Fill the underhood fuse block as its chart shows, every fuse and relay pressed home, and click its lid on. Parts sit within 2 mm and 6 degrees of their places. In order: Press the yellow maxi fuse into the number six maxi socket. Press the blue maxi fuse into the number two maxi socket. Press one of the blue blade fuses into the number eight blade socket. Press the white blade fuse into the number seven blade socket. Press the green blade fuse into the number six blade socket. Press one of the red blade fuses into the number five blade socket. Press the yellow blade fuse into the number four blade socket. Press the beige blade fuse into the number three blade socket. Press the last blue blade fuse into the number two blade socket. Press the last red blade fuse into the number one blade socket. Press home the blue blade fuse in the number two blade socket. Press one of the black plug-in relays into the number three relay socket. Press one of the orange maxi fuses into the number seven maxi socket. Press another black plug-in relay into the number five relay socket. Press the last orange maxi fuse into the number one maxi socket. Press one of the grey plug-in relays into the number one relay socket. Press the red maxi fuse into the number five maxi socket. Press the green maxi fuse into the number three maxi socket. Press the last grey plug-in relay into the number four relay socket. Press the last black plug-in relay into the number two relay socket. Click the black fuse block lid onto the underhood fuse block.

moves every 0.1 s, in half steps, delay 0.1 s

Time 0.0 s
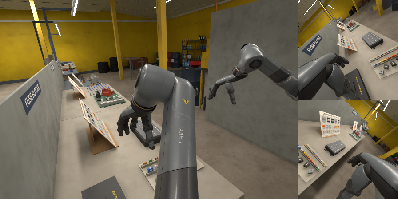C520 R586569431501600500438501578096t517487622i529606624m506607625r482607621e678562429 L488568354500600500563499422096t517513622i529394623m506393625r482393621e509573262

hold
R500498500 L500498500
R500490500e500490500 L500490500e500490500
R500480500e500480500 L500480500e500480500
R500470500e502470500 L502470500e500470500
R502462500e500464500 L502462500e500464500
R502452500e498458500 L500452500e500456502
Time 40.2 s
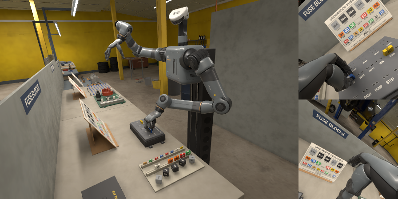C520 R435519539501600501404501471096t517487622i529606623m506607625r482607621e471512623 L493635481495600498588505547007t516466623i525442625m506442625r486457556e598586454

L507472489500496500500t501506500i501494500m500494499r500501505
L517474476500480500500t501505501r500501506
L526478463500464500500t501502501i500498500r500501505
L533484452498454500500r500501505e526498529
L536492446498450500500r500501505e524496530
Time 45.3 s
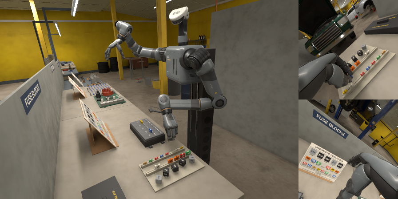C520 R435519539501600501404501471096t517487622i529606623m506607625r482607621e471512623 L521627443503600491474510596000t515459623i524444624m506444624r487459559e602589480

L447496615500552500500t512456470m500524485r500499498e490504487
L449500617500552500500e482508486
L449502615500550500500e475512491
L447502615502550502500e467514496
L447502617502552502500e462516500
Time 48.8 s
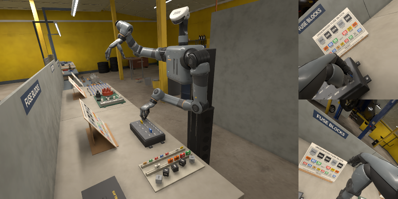C520 R436519539500600501404501471096t517487622i529606623m506607625r482607621e471512623 L482636528490599496588511546000t515458623i524444625m506443624r486458556e574596480

L500502498
hold
L500502498
L500500498500500498500m500524485
L502496498
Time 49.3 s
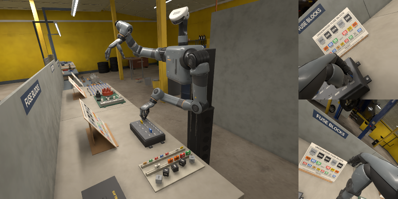C520 R436519539501600501404501471096t517487622i529606623m506607625r482607621e471512623 L481635528490599496588511546000t515458623i524444625m506443625r486458556e574596480

L502494500
hold
L500498500
hold
hold
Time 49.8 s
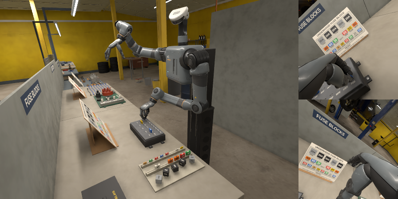C520 R435519539501600501404501471096t517487622i529606623m506607625r482607621e471512623 L482635528491600495588510546000t515458623i524444625m506443625r486458556e574596481

hold
hold
L502504500500498500500
L502508500
L500510500
L500512500
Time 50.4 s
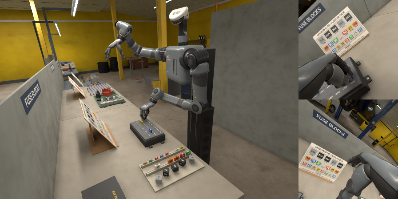C520 R435519539501600501404501471096t517487622i529606623m506607625r482607621e471512623 L482635528491599495588510547000t515458623i524444625m506443625r486458556e574596481

L502514500
L502516500
L502520500
L502522500
L502524500
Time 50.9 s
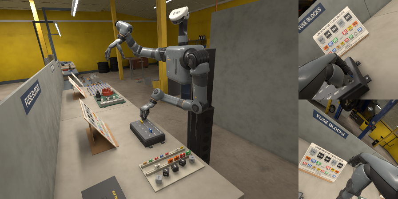C520 R436519539501600501404501471096t517487622i529606623m506607625r482607621e471512623 L482637528491599495587510547000t515458623i524444625m506443624r486458556e574596481

L502524498
L500528498
L500532498
L498502500500500498500
L498502498
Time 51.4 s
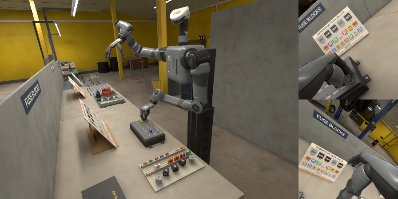C520 R436519539500600501404500471096t517487622i529606623m506607625r482607621e471512623 L482637528490599496587511547000t515457622i524443625m506443625r486458556e574596481

hold
hold
L500502500
hold
L500502498t507465480i498521491m500519490
